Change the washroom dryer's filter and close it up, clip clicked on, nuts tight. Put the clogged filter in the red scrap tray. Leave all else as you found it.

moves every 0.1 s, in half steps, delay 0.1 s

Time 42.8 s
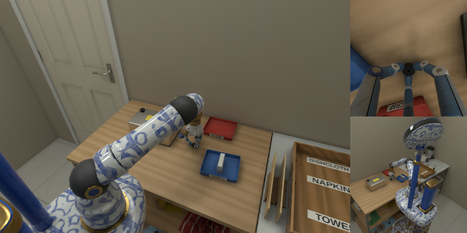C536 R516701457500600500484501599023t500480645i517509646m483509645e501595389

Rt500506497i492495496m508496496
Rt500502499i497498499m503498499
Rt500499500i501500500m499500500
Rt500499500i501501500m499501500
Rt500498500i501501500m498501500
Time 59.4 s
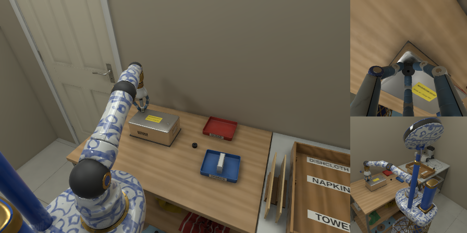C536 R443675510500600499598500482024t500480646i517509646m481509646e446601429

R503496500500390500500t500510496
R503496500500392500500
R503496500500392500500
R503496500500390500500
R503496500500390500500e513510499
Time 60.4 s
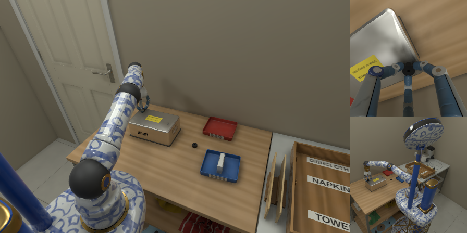C536 R443675509500600500476500597024t500480646i518509646m482509646e450603429

R503498500501392499500
R501496501501390499500
R501496501500392500500
R501498501500390500500i486494493m511493494
R501498501501392499500e508510500
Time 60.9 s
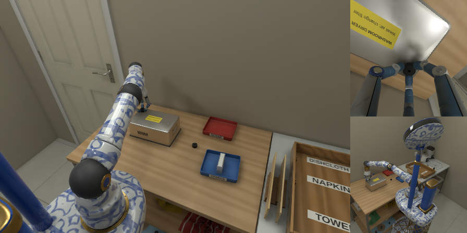C536 R443675509500600500406500533024t500482646i519509646m483511646e451604429

R501496501501390499500
R501496501501392499500
R500498500500390500500
R500498500500392500500t500508496m514493493
R500498500500396500500t500506497i491494495m511495495
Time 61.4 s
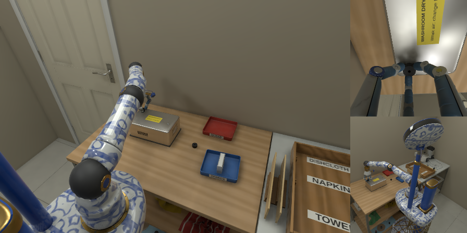C536 R444675510500600500421500439024t500482646i517510646m481510646e452606429

R500496500501420499500t500502499i497498499m504498499
R501496499501448499500t500499500i501500500m500501500
R501498499500474500500t500499500i502501500m499501500
Rt500499500i502501500
Rt500498500i503502500m500501499
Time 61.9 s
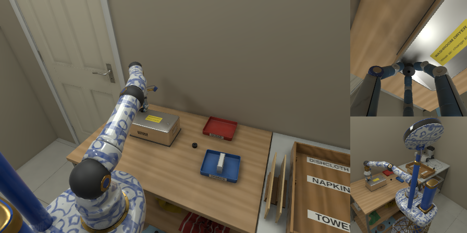C536 R444675510500600500471500404027t500480646i518511646m479511647e452606429

R500498500500500500500t500497499i503502500m499502499
Rm498502499
Rt500498500
Rt500498501m500500501
Rt500498501
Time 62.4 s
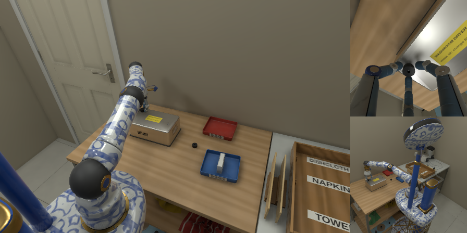C536 R444675510500600500472500404034t500477646i521513646m477513646e452606429

R499500499500524500500i501500501
R499500499500568500500t500499500
R500498500500600500500t500499500e503500497
R500498500500610500500
R501500499500612500500
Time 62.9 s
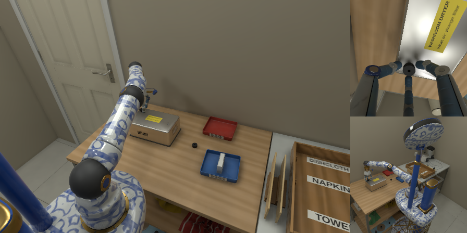C536 R443675510500600500428500431035t500475646i522513647m478513647e452606429

R500500500500612500500
R500500500501610501500
R500500500501612501500
R501498499499614501500
R500498500499612501500
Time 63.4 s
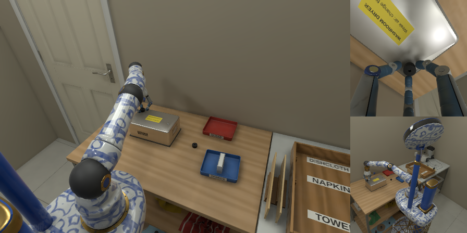C536 R444675510500600500403500525035t500474646i522513647m478513647e452604429

R500500500500612500500
R499500499500610500500
R499498499499612501500e496500498
R500498500500612503500
R503500500500612500500
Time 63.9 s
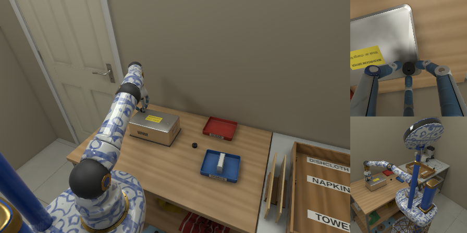C536 R443675510500600500470500595035t500474646i522513647m478513647e450603429

R500500500500612500500
R497500500500612500500
R500500500500612500500
R501498499500612500500
R500498500501612501500e501494499
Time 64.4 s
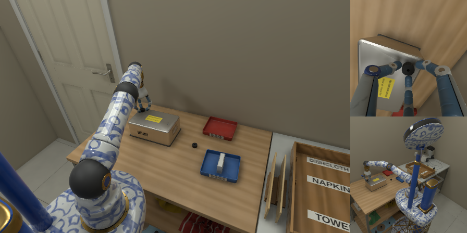C536 R443675510501600500565500576035t500474646i522513647m478513647e447602429

R500498500501612501500
R500500500500612500500
R500500500500612500500
R499500499500612500500
R501498499501612501500
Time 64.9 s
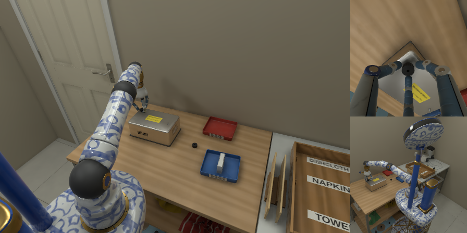C536 R443675510501600500599499484035t500474646i522513647m478513647e446600429

R500500500501612501500
R500498500499610501500t500504500i495497500m505497500
R499498501499612501500
R500500500500588500500t500504501i495497500m505497500e499500501
R500500500500544500500t500501500i498499499m502499499
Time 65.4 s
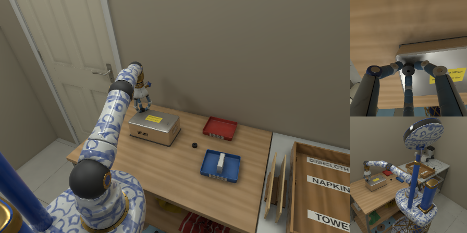C536 R443675510500600500539500408028t500478646i519511647m481511647e443600429

R500500500500512500500t500503498i495497497m506496497
R500500500t500506497i491495495m510494495
Rt500504498i493496497m508495496
Rt500504499i492496497m508494496
R500498500500476500500t500505498i492496496m509494495
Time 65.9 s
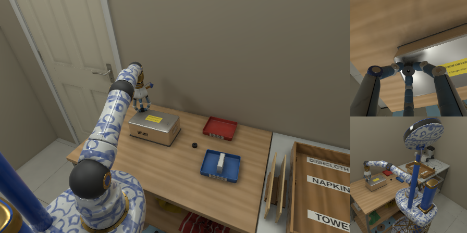C536 R443675510500600500529500404024t500480646i517509646m482511646e444599429

R500498500500434500500
R500498500500402500500m509495496
R500498500501392499500i492495496m510495496
R500498500501392499500t500506497i491494495m512495494
R500498500500390500500t500507497i490493495m513494494
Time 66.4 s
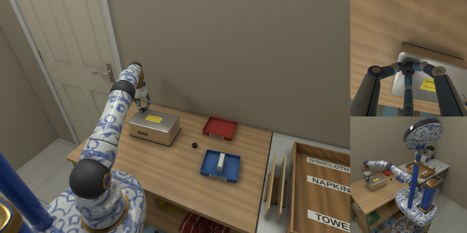C536 R443675510500600500584500445024t500480646i516509646m482510646e445600429

R500498500500390500500t500508496i489493494m514494493
R501498499500390500500
R501496499500390500500
R501498499500392500500t500508497m513494494e513506499
R501498499501392499500
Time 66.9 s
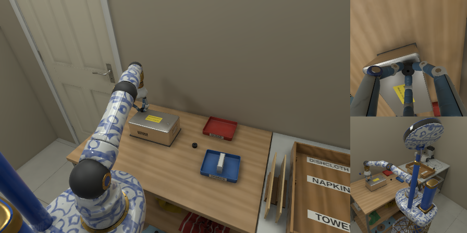C536 R443675510500600500591500541023t500479645i516508645m483510646e446601429

R501496499501390499500
R501496499500390500500
R503498500500392500500
R503498500500390500500
R503498500501392499500
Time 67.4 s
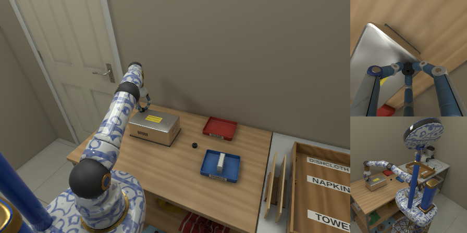C536 R443675510500600500516500599023t500479646i517508646m483510646e449602429

R503498500501392499500
R504496499500390497500e510508499
R503498500500390497500
R503498500500392500500
R503498500500392500500
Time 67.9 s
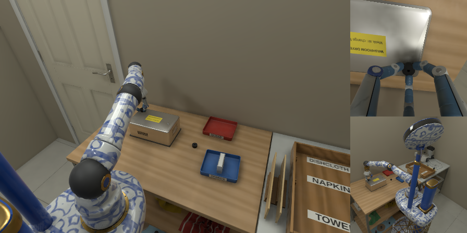C536 R443675510500600500426500567023t500480645i518509646m484510646e451603429

R503498500500390500500
R503498500501390499500
R504498502501392499500
R504498502501392499500
R503498500500392500500
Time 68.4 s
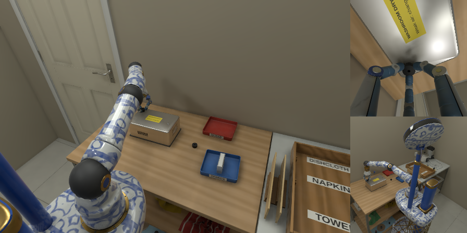C536 R443675510500600500403500475023t500481645i517510646m484511646e452604429

R503498500500390500500i487493493m511492494e507510499
R503498500501390499500
R503498500501408499500t500503498i494496497m507496497
R501498501500434500500t500499500i501500500m501500500
R501498501500462500500i502500500m500501500
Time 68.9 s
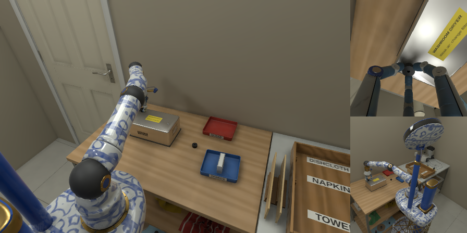C536 R443675509500600500461500408024t500480645i516510645m482511646e453606429

Rt500499500i502500500m500501499
Rt500498500i502500500m500502499
R500500500500500500500t500497500i503501500m499502499
Rt500498500
hold
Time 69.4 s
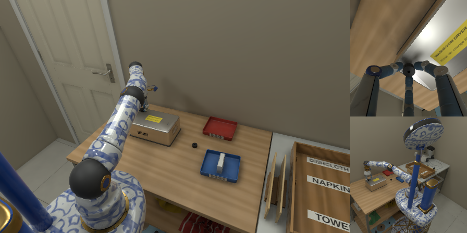C536 R444675510500600500472500404030t500478645i520511646m480513646e453606429

R500498500500524500500t500499500
R500498500500568500500t500498501i501501501m499500501
R500498500500600500500i501501501
R499500499500612500500t500498501i501501501
R499500499500612500500m499499500
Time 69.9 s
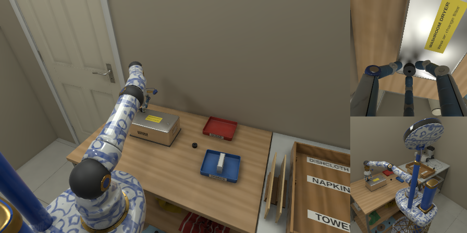C536 R444674510500600500428500431034t500475646i522513646m478514647e452606429

R499500499500610500500i501500500e500498500
R500498500499612501500
R501500499500612503500
R500500500500612500500
R501498499500612500500
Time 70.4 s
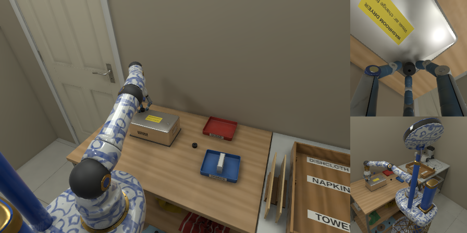C536 R443675510500600500403500525035t500475646i522513647m477513647e451604429

R500500500500612500500
R500500500499612501500
R500498500500612503500
R499498499501610501500e503494500
R501498499500610500500
